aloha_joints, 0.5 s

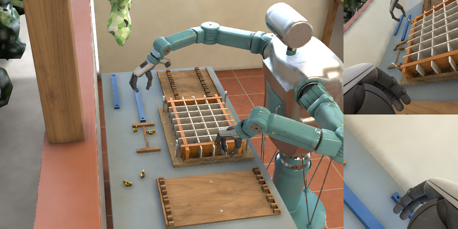R joints 104 41 -90 72 74 -57 28, 707 -264 891, 0 1 -100, 99 14 0, 37, tips 15 21 124, 24 73 125, 7 73 125. L joints 143 84 -117 112 113 -66 -25, 469 348 968, 0 0 -100, -64 77 0, 16, tips 15 -31 124, 23 -62 126, 6 -62 126. Torso joints 187. Base. Camera 885 1473 1933, -15 -81 -56, -99 17 2
[2.500, 1.471, -2.034, 1.951, 1.970, -1.152, -0.428, 0.16, 0.015, -0.031, 0.124, 0.023, -0.062, 0.126, 0.006, -0.062, 0.126, 1.816, 0.707, -1.567, 1.253, 1.289, -0.991, 0.496, 0.39, 0.015, 0.021, 0.124, 0.024, 0.073, 0.125, 0.007, 0.073, 0.125, 0.187, 0.000, 0.000, 0.000]

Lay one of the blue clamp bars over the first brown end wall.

[2.500, 1.472, -2.033, 1.950, 1.971, -1.152, -0.429, 0.16, 0.015, -0.031, 0.124, 0.023, -0.062, 0.126, 0.006, -0.062, 0.126, 1.759, 0.658, -1.603, 1.166, 1.190, -0.939, 0.637, 0.39, 0.015, 0.021, 0.124, 0.024, 0.073, 0.125, 0.007, 0.073, 0.125, 0.187, 0.000, 0.000, 0.000]
